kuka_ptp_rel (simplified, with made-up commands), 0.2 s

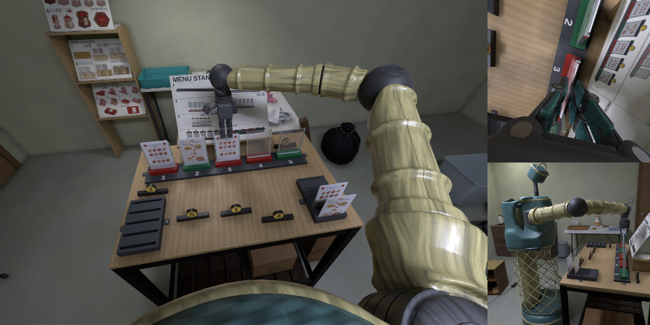R joints 102 40 76 91 99 83 -31, 823 -186 165, 0 0 -100, 99 -16 0, 14. Torso joints 686. Base. Head -19 44. Camera 128 -27 672, 68 -23 -69, -32 -95 0

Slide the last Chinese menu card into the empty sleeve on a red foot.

PTP_REL {A1 0.89, A2 0.08, A3 0.20, A4 0.02, A5 0.66, A6 0.78, A7 -0.10}
